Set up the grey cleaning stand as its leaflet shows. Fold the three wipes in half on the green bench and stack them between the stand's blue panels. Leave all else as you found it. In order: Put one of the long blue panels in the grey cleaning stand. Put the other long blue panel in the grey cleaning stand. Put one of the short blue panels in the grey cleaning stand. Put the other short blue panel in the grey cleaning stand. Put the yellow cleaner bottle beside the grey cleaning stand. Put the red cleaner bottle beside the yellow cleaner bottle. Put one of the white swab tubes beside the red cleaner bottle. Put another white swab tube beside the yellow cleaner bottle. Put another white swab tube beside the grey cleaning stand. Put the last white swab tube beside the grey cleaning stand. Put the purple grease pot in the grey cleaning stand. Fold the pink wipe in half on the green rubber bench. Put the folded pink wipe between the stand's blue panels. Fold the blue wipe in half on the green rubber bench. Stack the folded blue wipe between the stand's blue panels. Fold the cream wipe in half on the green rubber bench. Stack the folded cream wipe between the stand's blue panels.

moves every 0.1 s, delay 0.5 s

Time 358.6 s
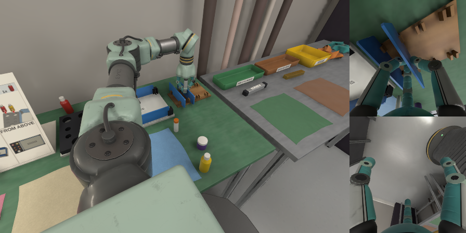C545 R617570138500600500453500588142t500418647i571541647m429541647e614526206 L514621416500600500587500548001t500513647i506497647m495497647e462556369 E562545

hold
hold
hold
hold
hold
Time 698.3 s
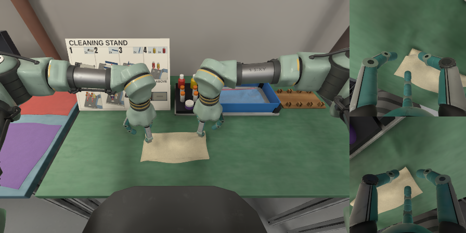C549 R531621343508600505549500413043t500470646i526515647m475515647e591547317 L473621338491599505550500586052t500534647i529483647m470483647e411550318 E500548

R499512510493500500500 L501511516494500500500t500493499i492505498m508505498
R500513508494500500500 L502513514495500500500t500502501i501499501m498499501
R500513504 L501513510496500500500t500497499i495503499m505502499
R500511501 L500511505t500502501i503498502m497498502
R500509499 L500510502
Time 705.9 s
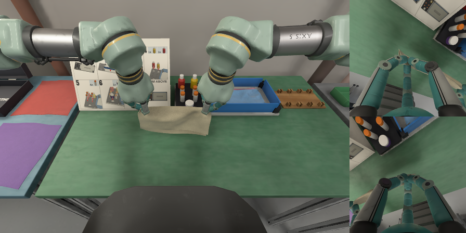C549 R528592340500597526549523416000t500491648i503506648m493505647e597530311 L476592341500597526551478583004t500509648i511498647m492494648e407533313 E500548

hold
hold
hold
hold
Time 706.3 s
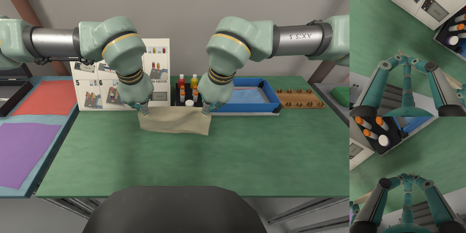C549 R528592340500597526549523416000t500491648i503506648m493505647e597530311 L476592341500597526551478583004t500509648i511498647m492494648e407533313 E500548

hold
hold
hold
hold
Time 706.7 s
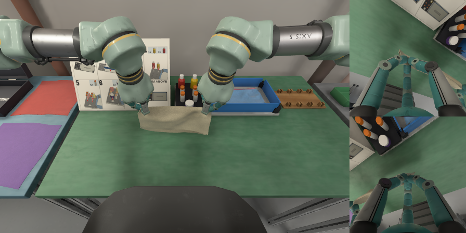C549 R528592340500597526549523416000t500491648i503506648m493505647e597530311 L476592341500597526551478583004t500509648i511498647m492494648e407533313 E500548

B500499500
B500493500
B500483500
B501471500
B501459500
B501449499
R504500499500500501500 B501442499
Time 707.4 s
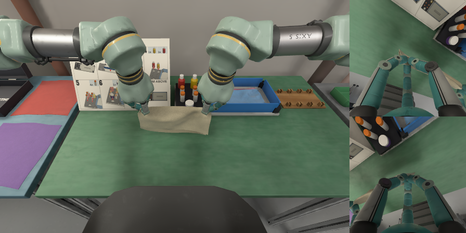C549 R529592340500597526549522416000t500491648i503506648m493505647e598530311 L476592341500597526551478583004t500509648i511498647m492494648e408533313 E500548

B502437499
B502433500
R498498499 B502432500
B502434500
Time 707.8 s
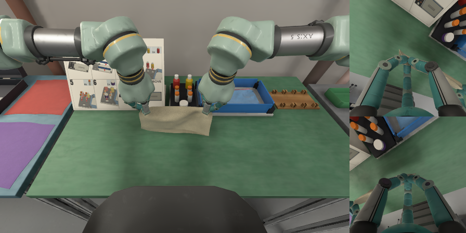C549 R530592340501597526549522416000t500491648i503506648m493505647e603531311 L477592341500597526551477583004t500509648i511498647m492494648e412533314 E500548

B502438499
B501444499
B501451499
B501461500
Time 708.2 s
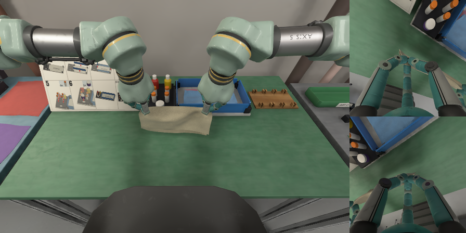C549 R528592340500597526549523416000t500491648i503506648m493505647e601531312 L476592341500597526551478583004t500509648i511498647m492494648e410533313 E500548

B501472500
B500484500
hold
hold
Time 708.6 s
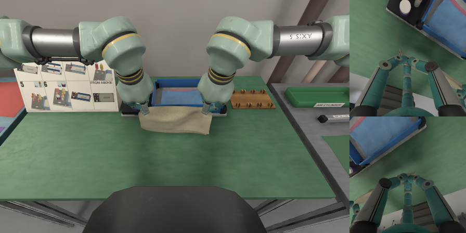C549 R528592340500597526549523416000t500491648i503506648m493505647e598530311 L475592341499597526551478583004t500509648i511498647m492494648e408533313 E500548

hold
hold
hold
hold
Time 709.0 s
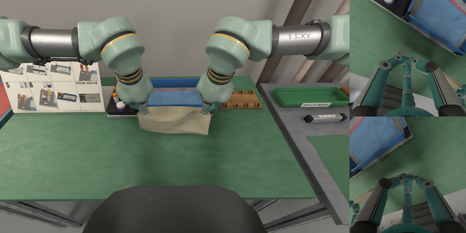C549 R527592340500597526549523416000t500491648i503506648m493505647e595530312 L475592341500597526551478583004t500509648i511498647m492494648e404533313 E500548

hold
hold
hold
hold
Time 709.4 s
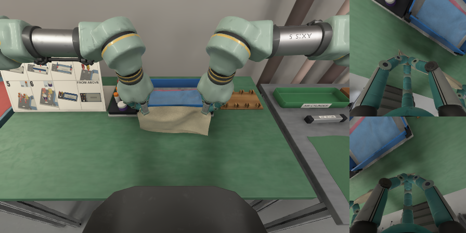C549 R529592340500597526549523416000t500491648i503506648m493505647e598530311 L476592341500597526551478583004t500509648i511498647m492494648e407533313 E500548

hold
hold
hold
hold
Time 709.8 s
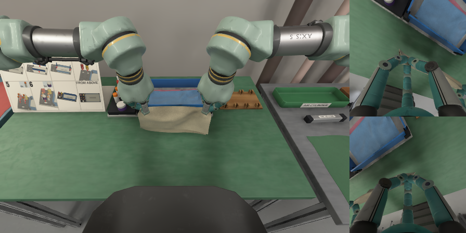C549 R528592340500597526549523416000t500491648i503506648m493505647e597530311 L476592341500597526551478583004t500509648i511498647m492494648e407533313 E500548

R500500506 L500500506
R500501515 L499501515
R500504527500500499500 L499504527
R499506535 L499506534500499501500
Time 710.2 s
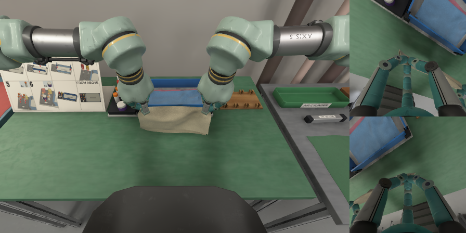C549 R528592340500597526549523416000t500491648i503506648m493505647e597530311 L476592341500597526551478583004t500509648i511498647m492494648e407533313 E500548

R499509538 L500508538
R499509538501500499500 L500509538
R500510535501500499500 L500510535501500501500
R500511533 L500511533501500501500
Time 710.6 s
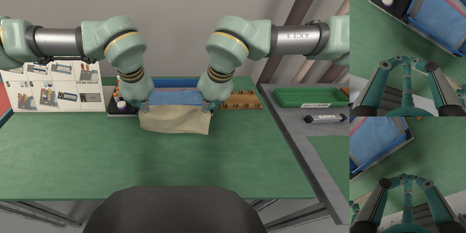C549 R528593345500597526549522416000t500491648i503506648m493505647e596531312 L476593346500597526551478583004t500509648i511498647m492494648e407534314 E500548

R500513531501500499500 L499513531
R500514530501500499500 L499515530501500501500
R500515528501500498500 L499515528
R500514527 L500513527501500502500
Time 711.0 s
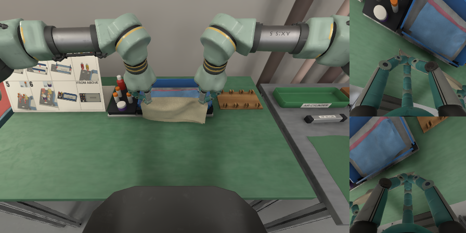C549 R528596359502597526549522416000t500491648i503506648m493505647e591534315 L476596359499597525550479584004t500509648i511498647m492494648e412536316 E500548

R500511526 L500511526
R500509525501500499500 L501510525501499501500
R500507524 L500508524502499501500
R500507523502501499500 L500507523
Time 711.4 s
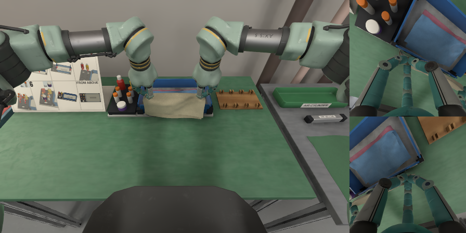C549 R528602370503597526550521416000t500491648i503506648m493505647e586538318 L475602371497597526551479584004t500509648i511498647m492494648e417540319 E500548

R500507523 L500507522502500501500
R500508521502501499500 L500507521502500501500
R500509520502500499500 L500508520
R499510518502500499500 L500509519502500501500
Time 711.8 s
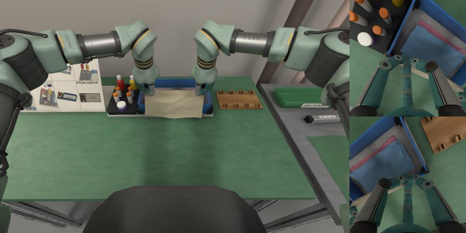C549 R528606381505596526550521416000t500491648i503506648m493505647e580541320 L475606381495596527550479584004t500509648i511498647m492494648e422543321 E500548

R500510517503500499500 L500510517502500501500
R500509516 L500510516503500501500
R500510515502500499500 L500510515
R500509514 L500510513502499501500
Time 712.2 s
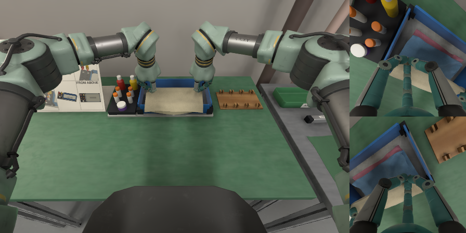C549 R528609388506596528550521416000t500491648i503506648m493505647e575544322 L476609388494596528550478584004t500509648i511498647m492494648e428546323 E500548

R499509513 L500510513
R500509512501500500500 L500509512
R500510510 L500510511
R501509509 L500509509
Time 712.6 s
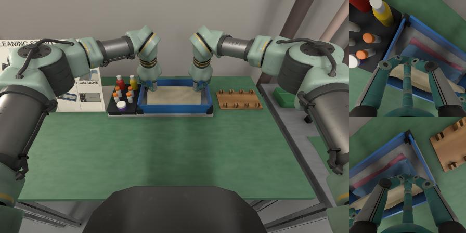C549 R528614396507595530550523416000t500491648i503506648m493505647e570548323 L476614396493595530550477583004t500509648i511498647m492494648e433549324 E500548

R500508506 L499507506
R500505504 L500505504
hold
hold
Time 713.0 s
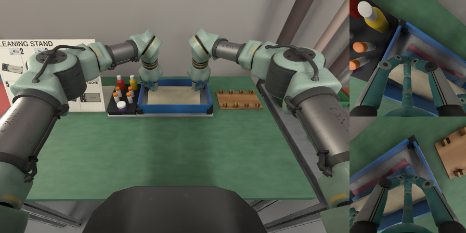C549 R528618400507595531550523416000t500491648i503506648m493505647e565551324 L476618401493595531550477583004t500509648i511498647m492494648e439553324 E500548

R501499498
hold
hold
hold
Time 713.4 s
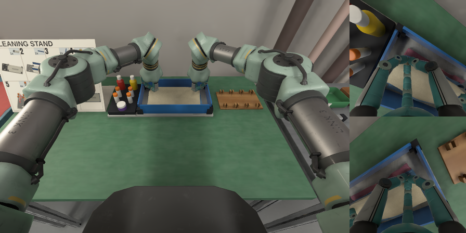C549 R528620402507595531550523416000t500491648i503506648m493505647e561554324 L476620403493595531550477583004t500509648i511498647m492494648e442555325 E500548

R500498498
L499498497
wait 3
R499498499i481485484 L501498499t500482490i477510486
R498498500t500512492i488489489m513491490 L502498500t500489493i484506490m514510490
R497498501t500499496i503498496m500499496 L503498501t500502497i497498496m501502496
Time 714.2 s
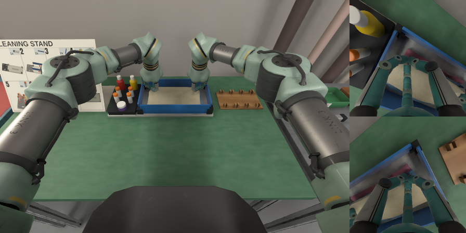C549 R528620402507595531550523417000t500491648i503506648m493505647e561554324 L476620403493595531550477583004t500509648i511498647m492494648e442555325 E500548

R497498501t500489498i514504499m490505499 L503498501t500510499i506492499m491496499
R497498502t500488499i516505500m489506500 L503498501t500512499i508491500m490495499
R497498502t500489500i514506501m490506501 L503498501t500510501m490494501
R497498501t500496501i506503501m495503501 L502498501t500504501m495497501
R497498501 L503497501
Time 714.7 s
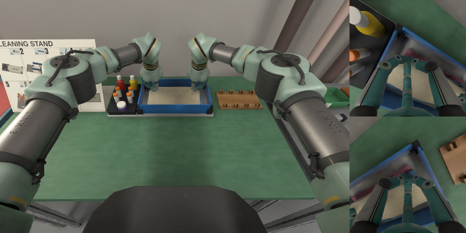C549 R528620403507595531550523417001t500491648i503506647m493505647e560554324 L476620403493595531550477583004t500510647i511498647m492494648e443555325 E500548

R497498501 L502497501t500499500
R498497501t500501500i499500500 L502497501
R500497501m501500500 L501498501
R500497500 L501498501
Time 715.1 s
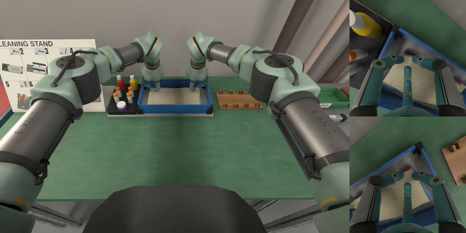C549 R527620405507595531550523416027t500478646i519511646m482510646e557555324 L477620404493595531550477583026t500522647i518489646m482489647e446555325 E500548

hold
hold
hold
hold
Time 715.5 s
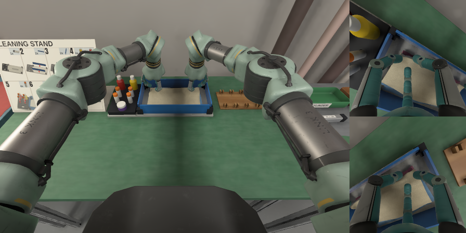C549 R526619406507595531550523416027t500479647i519511647m481511647e553555324 L478619406493595531550477583027t500521647i519489646m481489647e450556325 E500548

hold
hold
R502498495 L499498496
hold
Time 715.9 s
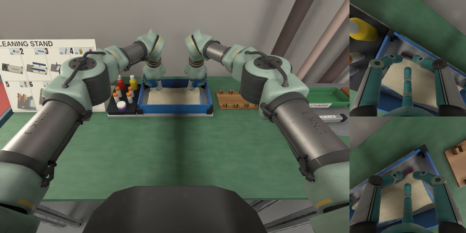C549 R526619407507595531550523417026t500479647i518511647m482511647e552555324 L478619407493595531550477583027t500521647i519489646m481489647e451556325 E500548

L499498496
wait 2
R500493496t500494500i505502500m495503500 L499493496t500506500i505497500m495497500
R500486495t500486500i512507500m487507500 L499486495t500515500i512493500m488493500
R501476492t500479500i519511500m481511500 L499476491t500522500i518490500m481489500
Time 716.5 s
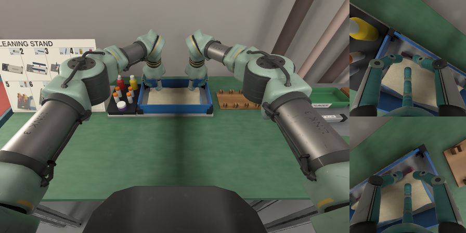C549 R526619406507595531550524417026t500479647i518511647m482511647e554555324 L478619406493595531550477583027t500521647i519489646m481489647e451556325 E500548

R501470487t500475500i523513500m477513500 L499470487t500525500i522487500m478487500
R502465480t500476500i522513500m478512500 L499465480500501499500t500523500i522488500m478488500
R502464472500500501500 L498463472500501498500
R504463462500500502500 L496463462
R506464454500499503500 L494465454500500498500i503498500m497498499
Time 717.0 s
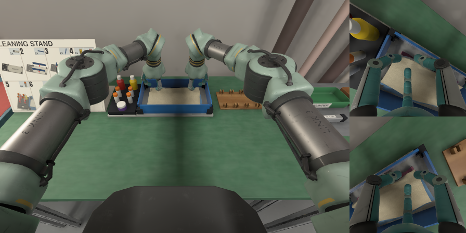C549 R526617406507595531550524417043t500469647i525515647m475515647e555552324 L478617406492595531550477583044t500531647i526485646m474485647e449553325 E500548

R508468450500499503500m499501500 L492468450500501498500
R510473449500499503500 L491472449500501497500
R512476451501499502500 L488476451501501497500
R515478452502499502500 L486479452502501497500e459492484
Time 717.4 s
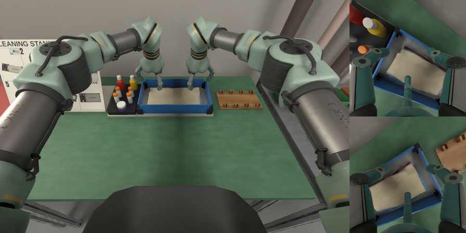C549 R527603397506595531550524417098t500443647i549529647m451528647e567542323 L477603397494595531550476583098t500557647i549472647m451472647e436543323 E500548

R518479453503499503500 L482480453503501497500
R521481453502499503500 L480480453503501497500
R523482453502499503500 L476481453502501498500
R526483452502499502500 L475482452502501498500
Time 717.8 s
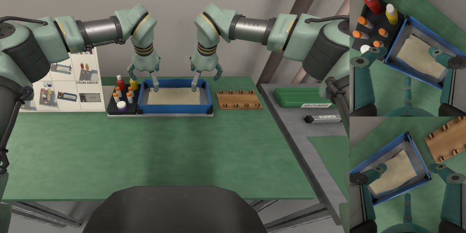C549 R529594382503595533550527418100t500442647i550529647m450529647e584534318 L475594382497595532551474582100t500558647i550471647m450471647e419535319 E500548

R529485452503499502500 L471485452502501498500
R531486452503499502500 L469487452503501497500
R534489452503499503500 L466489452503501497500
R535491453502499503500 L465492453502501497500
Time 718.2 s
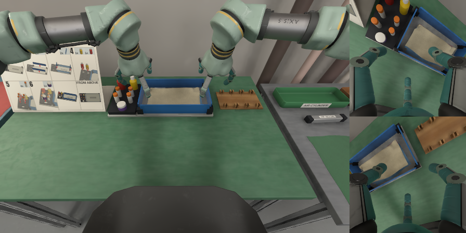C549 R537586364499593537550532420100t500442647i550529647m450529647e600529309 L467586364501593537551468580100t500558647i550471647m450471646e403532311 E500548

R531495459502499502500 L469495459502501498500
R524497469 L476496469
R514499482 L486498482
R506499493500500500500
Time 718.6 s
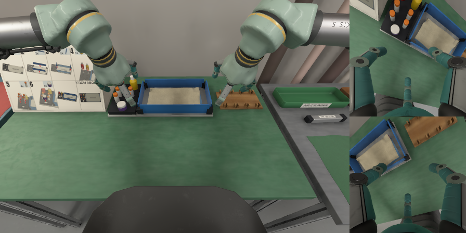C549 R546582349496592540550536421100t500442647i550529647m450529647e615528297 L458582349504592540550464578100t500558647i550471647m450471646e388531300 E500548

hold
R500499500
hold
hold
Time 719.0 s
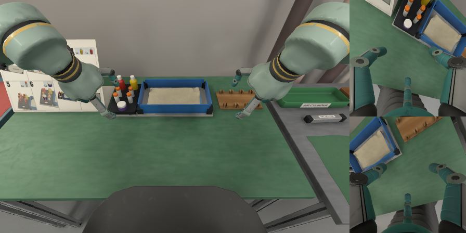C548 R556580336494590543550540423100t500442647i550529647m450529647e626530287 L448580336507590543550460577100t500558647i550471647m450471646e377533290 E500548

hold
R499499499
R499499500 L500499501
hold
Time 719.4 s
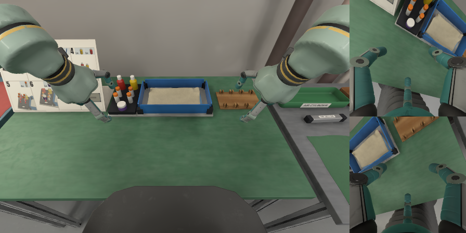C549 R557581335494590543550540423100t500442647i550529647m450529647e627530286 L447581335507591542550461577100t500558647i550471647m450471646e376533289 E500548

L500499500
hold
hold
hold
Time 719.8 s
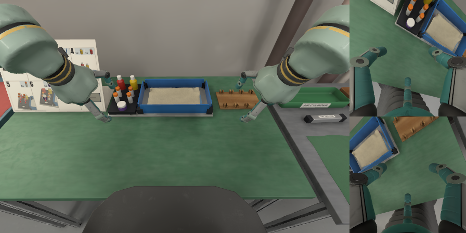C548 R557581335494590543550540423100t500442647i550529647m450529647e627530286 L447580335506590542550461577100t500558647i550471647m450471646e377533289 E500548

hold
hold
hold
hold
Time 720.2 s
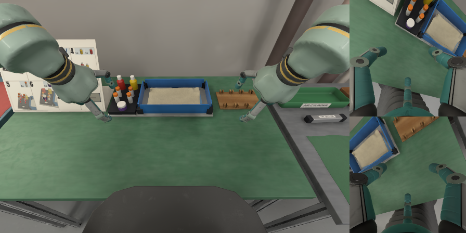C549 R557581335494590543550540423100t500442647i550529647m450529647e627530286 L447581336506591542550461577100t500558647i550471647m450471646e377533289 E500548

hold
hold
hold
hold
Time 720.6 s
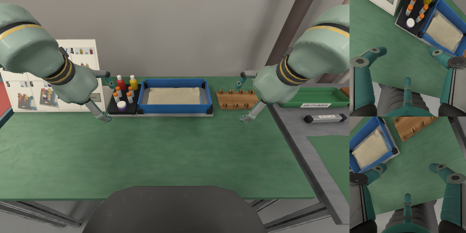C549 R557581335494590543550540423100t500442647i550529647m450529647e627530286 L447581336506591542550461577100t500558647i550471647m450471646e377533289 E500548

hold
hold
hold
hold
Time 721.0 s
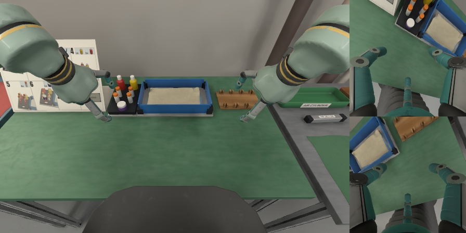C549 R557581335494590543550540423100t500442647i550529647m450529647e627530286 L447581336507591542550461577100t500558647i550471647m450471646e377533289 E500548

done
